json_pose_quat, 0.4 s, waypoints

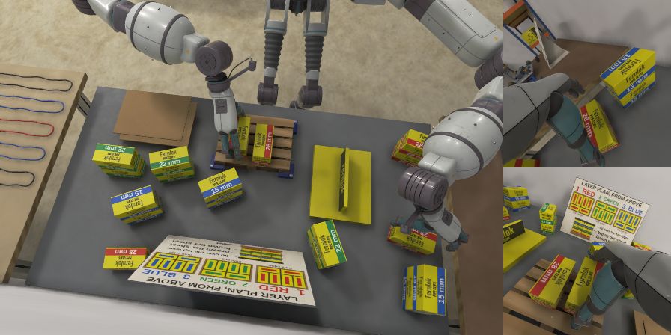R 594 -199 121, 1 26 -97, 100 -6 0, 119, tips 21 -14 151, 30 132 152, 6 124 155. L 866 352 100, 0 0 -100, -34 -94 0, 119, tips 21 22 147, 30 -138 148, 6 -139 149. Camera 1075 -135 1037, -38 -2 -93, -6 100 1
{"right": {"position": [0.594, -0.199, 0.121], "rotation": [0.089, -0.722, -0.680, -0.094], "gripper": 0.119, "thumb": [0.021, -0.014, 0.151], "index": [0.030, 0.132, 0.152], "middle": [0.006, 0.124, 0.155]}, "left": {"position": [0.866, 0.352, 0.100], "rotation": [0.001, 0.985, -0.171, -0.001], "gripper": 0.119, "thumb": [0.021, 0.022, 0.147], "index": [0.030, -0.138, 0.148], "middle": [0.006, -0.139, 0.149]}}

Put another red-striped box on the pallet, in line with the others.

{"right": {"position": [0.592, -0.188, 0.100], "rotation": [0.089, -0.724, -0.677, -0.101], "gripper": 0.107, "thumb": [0.022, 0.015, 0.157], "index": [0.029, 0.108, 0.158], "middle": [0.006, 0.113, 0.155]}, "left": {"position": [0.866, 0.352, 0.068], "rotation": [0.003, 0.986, -0.168, 0.003], "thumb": [0.021, 0.023, 0.147]}}
